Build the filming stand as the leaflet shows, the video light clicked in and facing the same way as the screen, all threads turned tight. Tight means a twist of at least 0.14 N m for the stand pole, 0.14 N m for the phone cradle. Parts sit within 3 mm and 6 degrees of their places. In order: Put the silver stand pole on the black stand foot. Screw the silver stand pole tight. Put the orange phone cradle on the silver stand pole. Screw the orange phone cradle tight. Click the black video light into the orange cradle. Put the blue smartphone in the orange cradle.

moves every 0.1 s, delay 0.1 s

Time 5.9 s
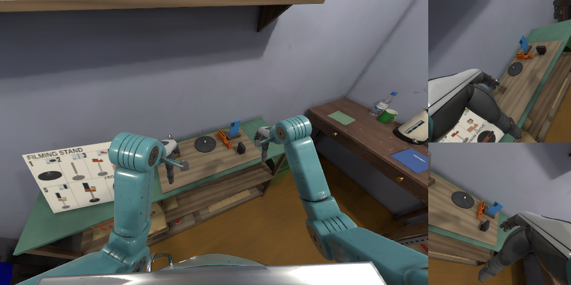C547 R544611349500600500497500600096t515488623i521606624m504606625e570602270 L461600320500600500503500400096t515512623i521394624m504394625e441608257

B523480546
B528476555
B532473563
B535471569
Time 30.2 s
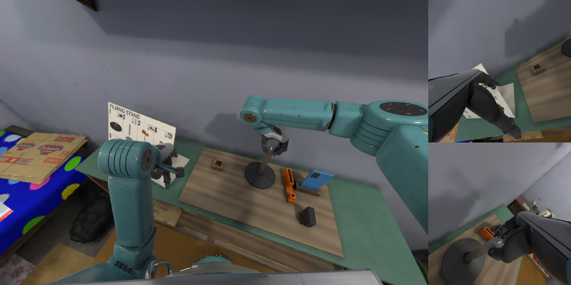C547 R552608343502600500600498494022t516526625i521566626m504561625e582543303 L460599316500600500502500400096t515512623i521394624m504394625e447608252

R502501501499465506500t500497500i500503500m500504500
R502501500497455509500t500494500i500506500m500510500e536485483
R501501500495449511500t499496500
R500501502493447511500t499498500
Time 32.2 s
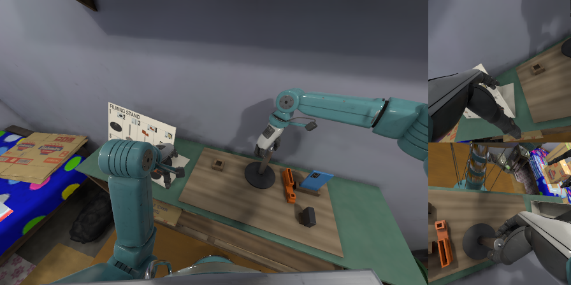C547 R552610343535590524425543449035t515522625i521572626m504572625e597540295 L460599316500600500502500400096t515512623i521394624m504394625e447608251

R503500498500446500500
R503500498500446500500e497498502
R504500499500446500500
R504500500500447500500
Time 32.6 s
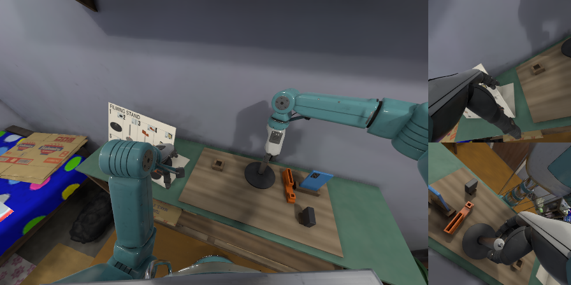C547 R552610343507591542484542411035t515522625i521572626m504572625e596540296 L460599316500600500502500400096t515512623i521394624m504394625e447608251

R504501500500448499500e501496500
R503500501500455499500e501495500
R502499501500466500500
R501500501500479500500
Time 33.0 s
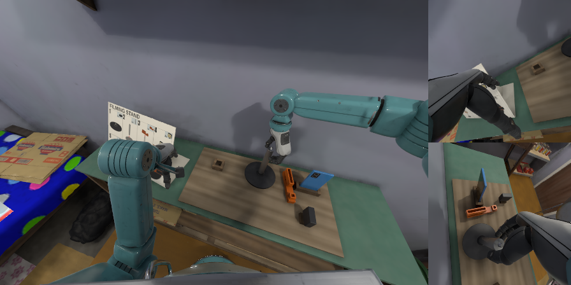C547 R553609342481591537541542419035t515522625i521572626m504572625e597539296 L460599316500600500502500400096t515512623i521394624m504394625e447608252

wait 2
R500500500
hold
Rt500507500i500493500m500495500
hold
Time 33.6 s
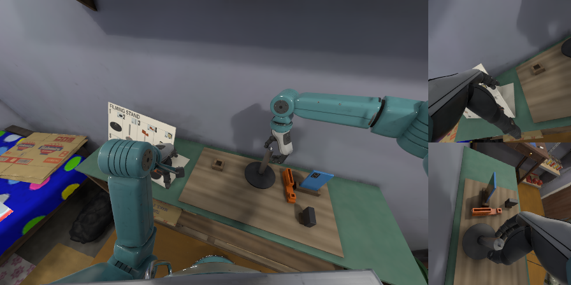C547 R553609342478591536547542423035t515522625i521572626m504572625e597539296 L460599316500600500502500400096t515512623i521394624m504394625e447608252

Ri500493500m500495500
Rt500500499i500498500m500495500
Ri500498499m500495500
Rm500495500
Rt500503500i500495499m500500499
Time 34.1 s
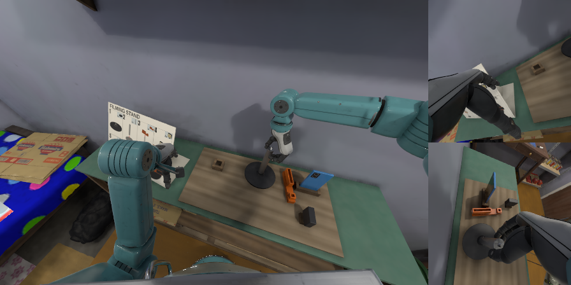C547 R553609342478591536547542422025t515525624i521566626m504565625e597539296 L460599316500600500502500400096t515512623i521394624m504394625e447608252

Rt500509499i500493499m500499499
Rt501512498i499491498m500498498
Rt501508498i499493498m500498499
R499500500500505500500t501508498i499492498m500497499
R499500499501515500500t501509498
R498500499501527501500t501510498
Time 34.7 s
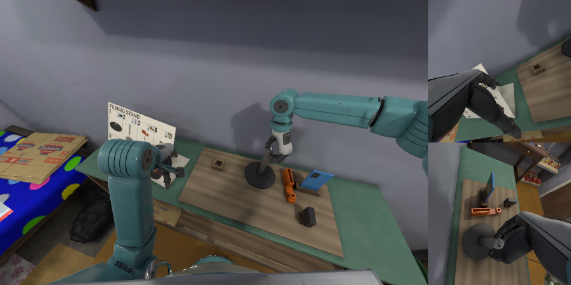C547 R553609342482591538540542418024t515526624i521566626m504565625e596539296 L460599316500600500502500400096t515512623i521394624m504394625e447608252

R497500499500538501500i500491498m500497499e498500501
R496500500500547500500t501511498
R495500501500553500500
R496500501501556500500m500496499
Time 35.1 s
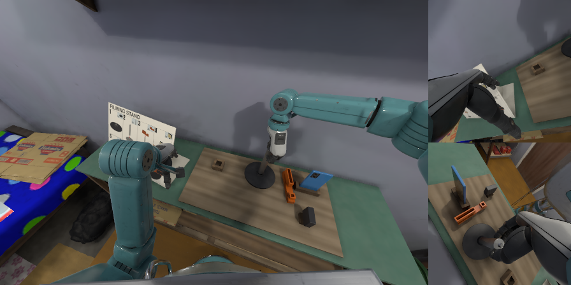C547 R552610343509591541482542411024t515526624i522565626m504565625e595541296 L460599316500600500502500400096t515512623i521394624m504394625e447608251

R496500502501557500500t502511497e503500498
R497500503500557500500i499491497e504498497
R498500503500557501500t502512497
R499500504501557500500
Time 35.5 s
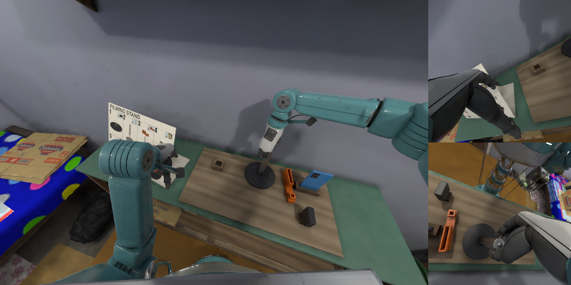C547 R552610343536591521422542454023t515526624i522565626m504564625e597541295 L460599316500600500502500400096t515512623i521394624m504394625e447608251

R499500504501557500500e507496496
R500500504500557500500t502513497i499490498e507493496
R501500504500557500500e507494496
R502500504500557500500e507495495
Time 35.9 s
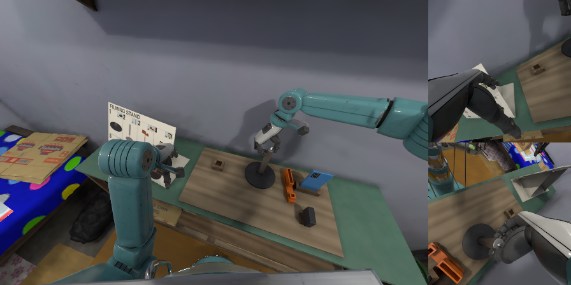C547 R552609343540591487413542527023t515527624i522565626m503564625e600539293 L460599316500600500502500400096t515512623i521394624m504394625e447608252

R503500503500557500500i499490497e506496496
R504500502500557499500
R504500502500557499500
R504500501499557500500e502493498
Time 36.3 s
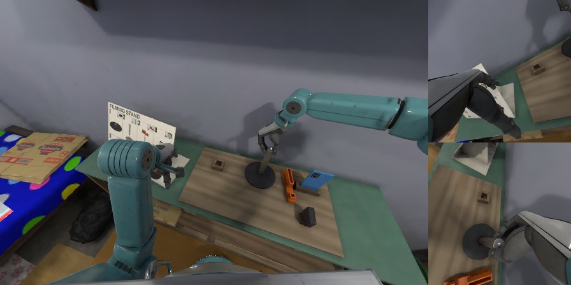C547 R552609343518591462462542582023t515527624i522565626m503564625e602537291 L460599316500600500502500400096t515512623i521394624m504394625e448608252

R504500500499557500500
R504500499499557500500
R504500498499557500500
R504500497499557500500
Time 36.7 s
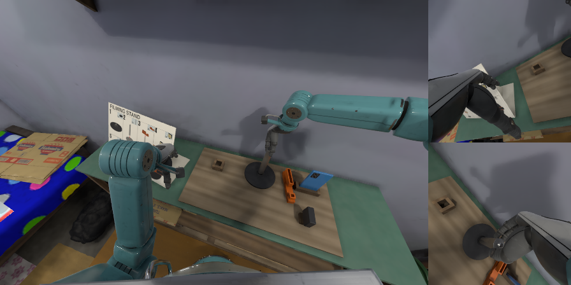C547 R553610344483591461535542584023t515527624i522566626m503565625e603536291 L460599316500600500502500400096t515512623i521394624m504394625e447608251

R503500497499557500500e495498504
R502500496499557500500
R501500496499557500500
R501500496499554500500e492502506
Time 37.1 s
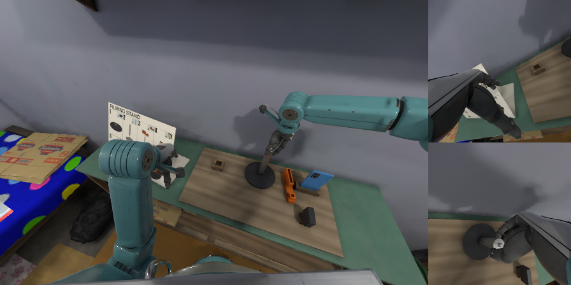C547 R553610343460591486585542531023t515527624i522566626m503565625e601537292 L460599316500600500502500400096t515512623i521394624m504394625e447608251

R500500496499549500500e493500505
R499500497500540500500
R499500497500529501500
R499500498500518501500
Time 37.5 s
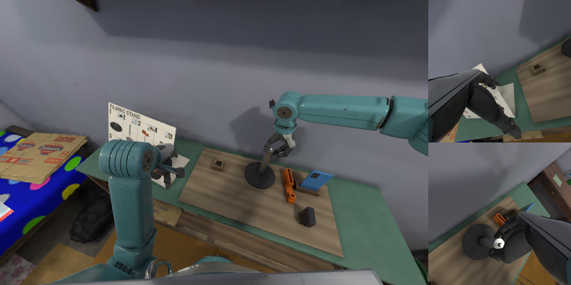C547 R553610343460591511588542478023t515527624i522566626m503564625e599537294 L460599316500600500502500400096t515512623i521394624m504394625e447608251

R499500499500508501500
hold
R500500500
hold
Rt501506499i499495499m501498500
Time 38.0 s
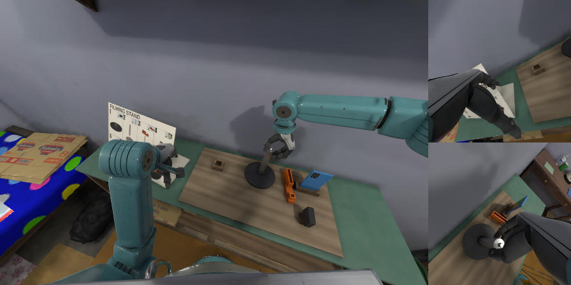C547 R553610343460591514586542471023t515527624i522566626m503564625e598538294 L460599316500600500502500400096t515512623i521394624m504394625e447608251

R500500500500499501500t500501500i500500501m501500500
R500500500500494501500t500499500i500501500m500501500
R500500501500488500500t500499500i500501500m500502500
R500500502500477500500t500498500i500502499m499503500
R500500503500465500500t500498500i500503500m500504500e503496498
